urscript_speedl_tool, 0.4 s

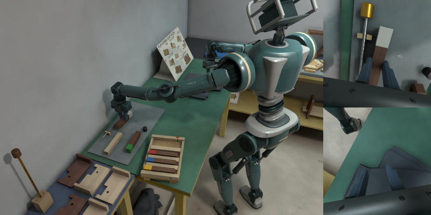R 303 848 1429, 7 98 -18, -93 0 -37, 40. L -258 938 1146, 2 100 4, 90 0 -44, 23. Base. Camera 989, -2 60 80, 100 3 0

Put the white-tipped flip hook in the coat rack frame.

speedl(in_tool([0.000, 0.000, 0.000, 0.00, 0.00, 0.00]), a=5) # right
rq_move(161) # right
speedl(in_tool([0.017, 0.012, -0.140, 0.01, 0.00, -0.33]), a=5) # left
rq_move(255) # left
set_base([0.000, 0.000, 0.000])
